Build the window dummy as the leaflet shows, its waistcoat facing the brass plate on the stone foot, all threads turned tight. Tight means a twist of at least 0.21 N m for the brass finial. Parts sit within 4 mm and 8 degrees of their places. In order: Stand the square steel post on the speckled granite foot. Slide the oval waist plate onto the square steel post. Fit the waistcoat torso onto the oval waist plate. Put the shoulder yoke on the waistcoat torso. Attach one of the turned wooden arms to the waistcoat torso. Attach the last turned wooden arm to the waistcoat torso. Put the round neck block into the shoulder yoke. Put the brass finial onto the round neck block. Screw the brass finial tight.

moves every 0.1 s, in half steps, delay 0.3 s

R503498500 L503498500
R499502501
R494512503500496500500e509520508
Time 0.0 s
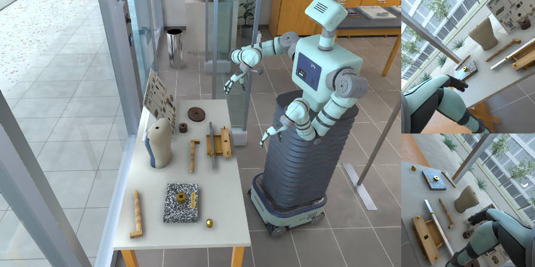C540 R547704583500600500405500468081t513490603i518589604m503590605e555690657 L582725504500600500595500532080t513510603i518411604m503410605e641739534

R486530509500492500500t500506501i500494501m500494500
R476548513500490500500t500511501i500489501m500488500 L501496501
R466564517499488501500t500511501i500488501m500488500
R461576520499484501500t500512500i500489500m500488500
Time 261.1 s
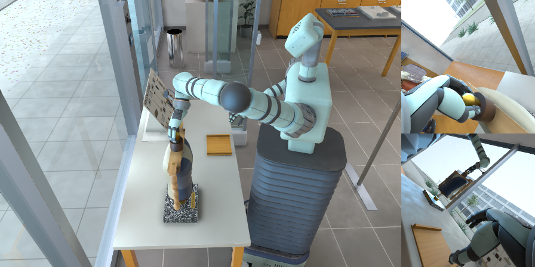C540 R550757584448577463438436456064t513501605i520578605m505578605e649706629 L479682464500600500525500597018t516477604i521447605m506446605e529617432

hold
hold
hold
Lt495472488m499513494
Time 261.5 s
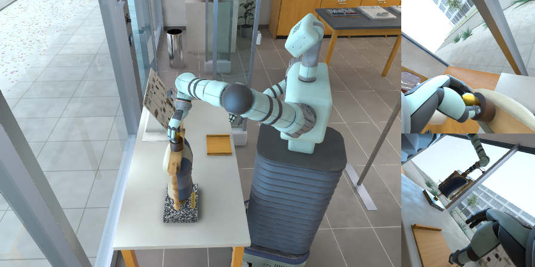C540 R550757584448577463438436456064t513501605i520578605m505578605e649706629 L479682464500600500536500593018t516477604i520446605m506446605e530617429

L501498499500508500500
L501498499500522500500
L501496499500524500500
Lt494472488
hold
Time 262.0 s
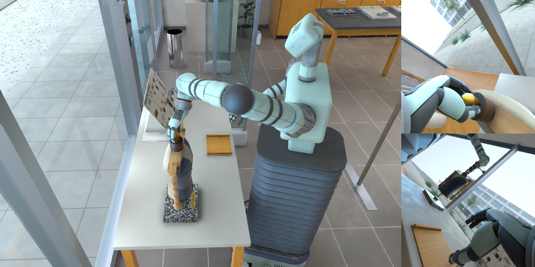C540 R550757584448577463438436456064t513501605i520578605m505578605e649706629 L479682464500600500540500591018t516477604i520446605m505446605e530617429

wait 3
Lt492472488i498514495
hold
hold
Lt496485496i499507498m500507498
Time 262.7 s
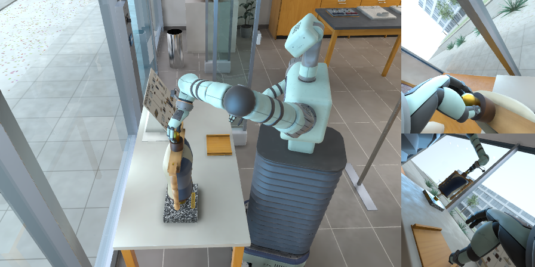C540 R550757584448577463438436456064t513501605i520578605m505578605e649706629 L479682464500600500547500588018t516477604i520446605m505446605e532617427

Lt501500500i499500500m500501500
Lt500501500i500499500m500499500
Lt500501500i500498500m500498500
Lt499501500i500498500m500498500
Lt499502500i500497500m500497500
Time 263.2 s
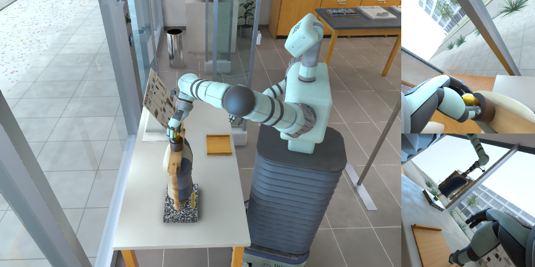C540 R550757584448577463438436456064t513501605i520578605m505578605e649706629 L479682464500600500547500588020t516478605i520446606m504446606e532617427

Lt498508500i500492500m500491500
Lt497511500i500489500m501488500
Lt498508500m501491500
Lt498504500
hold
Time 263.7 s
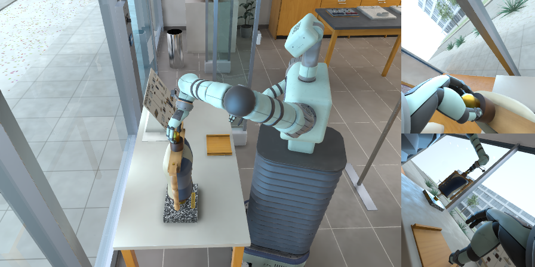C540 R550757584448577463438436456064t513501605i520578605m505578605e649706629 L479682464500600500548500588031t515483605i520440606m504439606e532617427

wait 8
L501498496t500496500i500503500m500504500
Lt500493500i500505500m500506500
Li500505500
Lt500495500i500506500m500506500
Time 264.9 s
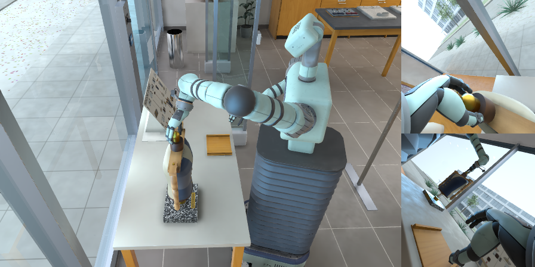C540 R550757584448577463438436456064t513501605i520578605m505578605e649706629 L479682464500600500548500588044t513489605i520433606m505433606e532617427

Lt500495500i500506500m500506500
Lt500495500i500506500m500506500
Lt500495500i500506500m500506500
Lt500501500i500506500m500506500
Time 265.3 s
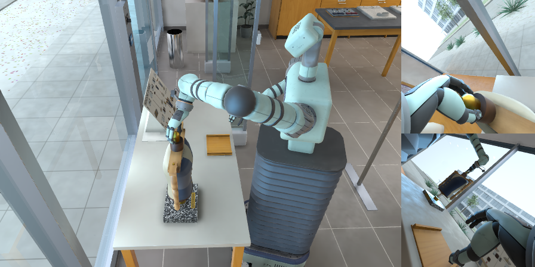C540 R550757584448577463438436456064t513501605i520578605m505578605e649706629 L478682464500600500548500588031t513483605i520439606m505439606e532617427

Li500506500m500504500
Li500507499m500501499
Lt500493498i499502499m500503498
Lt501484496i499504498m500506497
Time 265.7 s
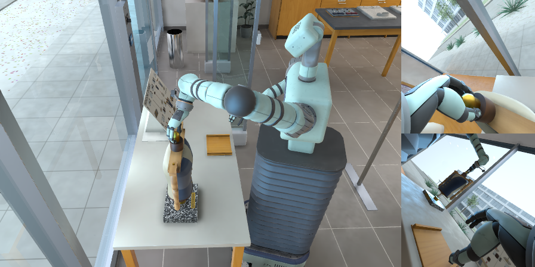C540 R550757584448577463438436456064t513501605i520578605m505578605e649706629 L478682464500600500548500588023t513481605i520446606m505445606e532617427

Lt501480495i498505498m500508497
L503496500t501483496i499507498
hold
L501496499500490500500i499508498
L503496497500482500500
L503496500500486500500
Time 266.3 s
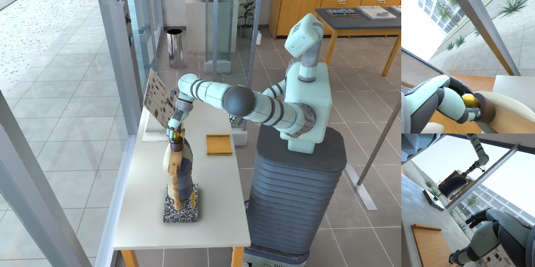C540 R550757584448577463438436456064t513501605i520578605m505578605e649706629 L478682464500600500548500588020t513480604i520447605m505446605e532617427

L503496500
hold
hold
hold
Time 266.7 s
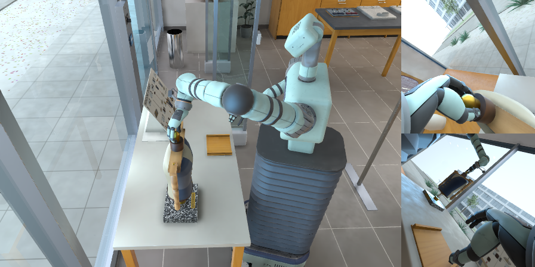C540 R550757584448577463437436456064t513501605i520578605m505578605e649706629 L478682464500600499540501592020t512480604i520448605m506446605e531617429

L501496499501496501500
L501496499500492500500
hold
hold
hold
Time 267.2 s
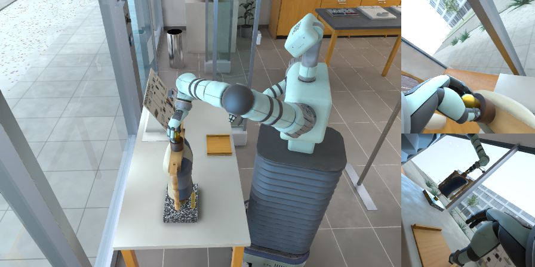C540 R550757584448577463438436456064t513501605i520578605m505578605e649706629 L478682464500600500539500592020t512480604i520448605m506446605e531617429

L504496499501496501500
L503496497501494501500
L501496499500496500500t504485496i499506498m499509496
hold
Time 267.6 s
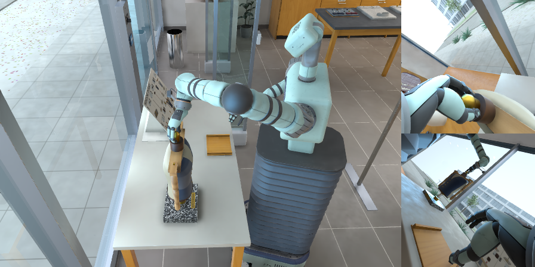C540 R550757584448577463438436456064t513501605i520578605m505578605e649706629 L478682464500600499536501593020t512479604i520448605m506446605e530617429

hold
Lt504482495i498507497m500510496
Lt504481494i498508497m500511495
Lt504479494i498509497m499512495
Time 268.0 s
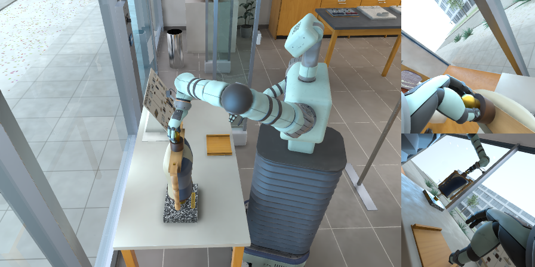C540 R550757584448577463437436456064t513501605i520578605m505578605e649706629 L478682464500600500534500594019t512479604i521448605m505446605e530617430

Lm499512495
L504496499500496500500t503479494
L504496499500494500500
hold
L501496499
hold
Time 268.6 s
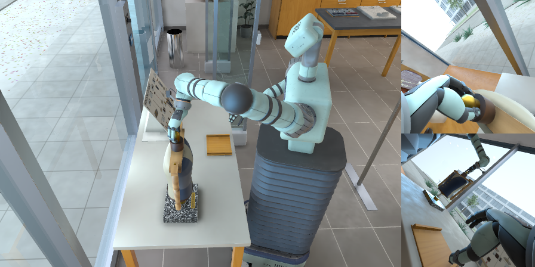C540 R550757584448577463438436456064t513501605i520578605m505578605e649706629 L479682464500600500533500594019t513479604i520449605m505447605e530617430

hold
Lt502484496i499506498m499509496
Lt501495499i500502499m500503499
Lt500501500i500499500m500499500
Lt500501500i500499500
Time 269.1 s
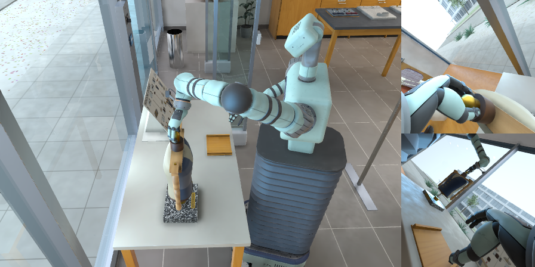C540 R550757584448577463438436456064t513501605i520578605m505578605e649706629 L478682464500600500532500595019t513479605i520448605m505447605e530617430

Lt500501500i500498500m500498500
Lt500502500i500498500m500498500
Lt500505500i500492500m500493500
Lt500510500i500487500m500489500
Lt500507500m500490500
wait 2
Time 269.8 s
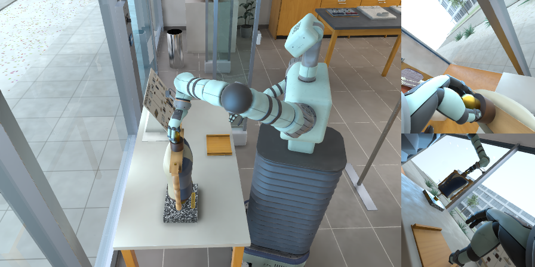C540 R550757584448577463438436456064t513501605i520578605m505578605e649706629 L479682464500600500531500595026t513483605i520445605m505443606e530617430

hold
hold
hold
Lt500499500
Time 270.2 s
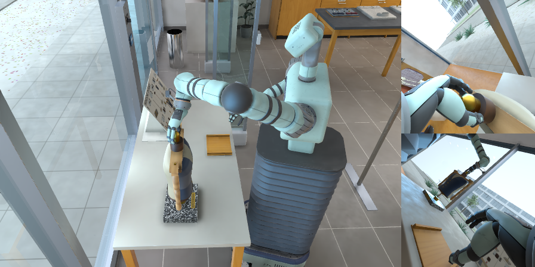C540 R550757584448577463438436456064t513501605i520578605m505578605e649706629 L479682464500600500531500595044t512489605i521433605m505433606e530617430

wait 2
L501490499
L503480497
L506468497
L508454497
L521446496
L537444491
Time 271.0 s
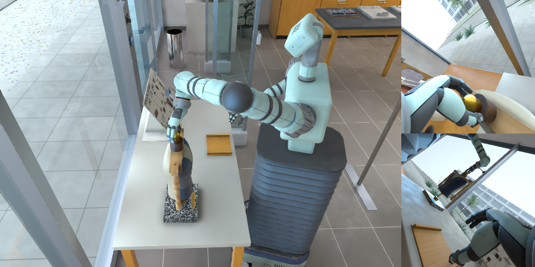C540 R550757584448577463438436456064t513501605i520578605m505578605e649706629 L479680464500600500531500595043t513489605i521433605m505433606e531616430

L555446484
L568450479
L569456481
L562462482
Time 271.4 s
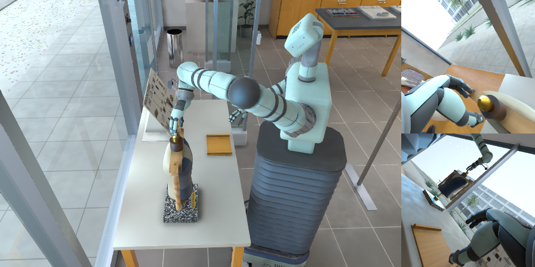C540 R550757584448577463438436456064t513501605i520578605m505578605e649706629 L483670463500600500532500595043t513489605i521433605m505433606e536611428

L545472488
L528484491
L513492496
L504496499
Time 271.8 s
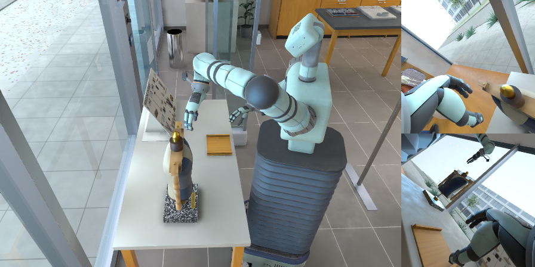C540 R550756584447577463438436456064t513501605i520578605m505578605e649706629 L498660459499600500532500595043t513489605i521433605m505433606e548606420

hold
hold
hold
hold
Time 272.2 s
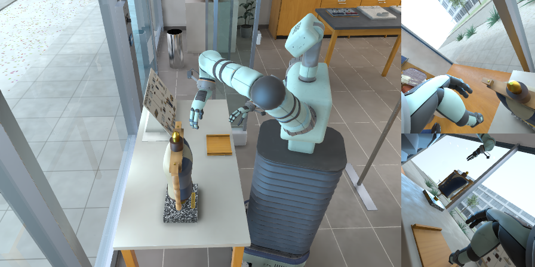C540 R550757584448577463438436456064t513501605i520578605m505578605e649706629 L500659458500600500532500595043t513489605i521433605m505433606e549605420

hold
hold
hold
hold
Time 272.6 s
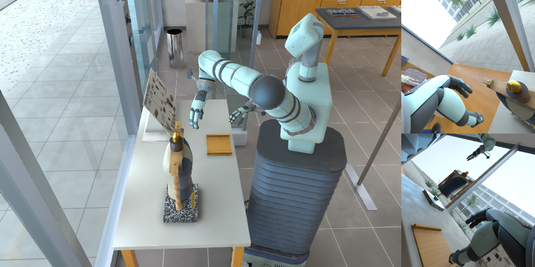C540 R550757584448577463438436456064t513501605i520578605m505578605e649706629 L500659458500600500531500595043t513489605i521433605m505433606e549605420

hold
hold
hold
hold
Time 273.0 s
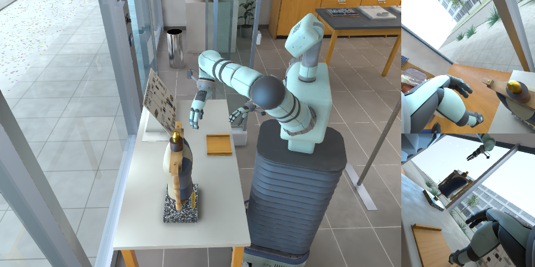C540 R550757584448577463438436456064t513501605i520578605m505578605e649706629 L500659458500600500531500595043t513489605i521433605m505433606e549605420

done
